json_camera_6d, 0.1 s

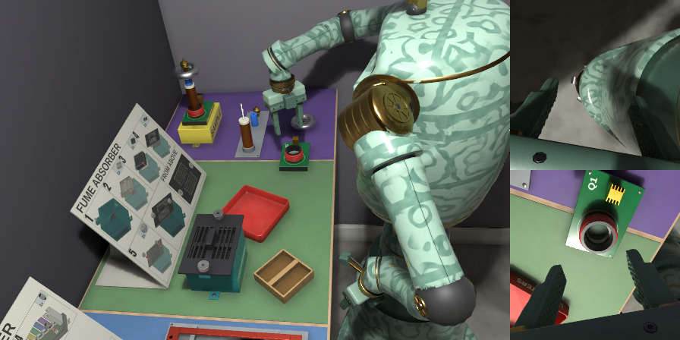R 97 -126 1365, 16 81 56, 91 -34 23, 61. L 265 334 1244, -11 48 87, 85 -41 33, 71. Base. Camera 1750, -13 -76 -64
{"right": {"position": [0.097, -0.126, 1.365], "rotation": [-0.381, -0.476, 0.792, 0.910, -0.345, 0.231], "gripper": 0.061}, "left": {"position": [0.265, 0.334, 1.244], "rotation": [-0.517, -0.774, 0.367, 0.850, -0.410, 0.331], "gripper": 0.071}, "base": [0.000, 0.000, 0.000]}

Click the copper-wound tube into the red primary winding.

{"right": {"position": [0.066, -0.141, 1.357], "rotation": [-0.389, -0.489, 0.781, 0.907, -0.350, 0.233], "gripper": 0.058}, "left": {"position": [0.265, 0.334, 1.244], "rotation": [-0.517, -0.774, 0.367, 0.850, -0.411, 0.331], "gripper": 0.071}, "base": [0.000, 0.000, 0.000]}
